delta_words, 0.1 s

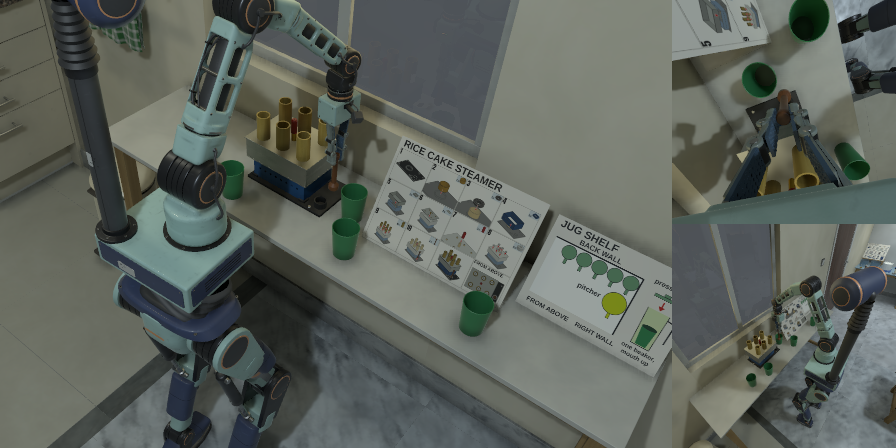R 69 1087 1411, 0 100 -1, -68 0 -73, 18. Base. Camera 1308, 4 69 72, 100 -6 0

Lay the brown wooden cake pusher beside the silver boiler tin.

R left 16 down 20 away 18 ccw 3 close 16 B500500500
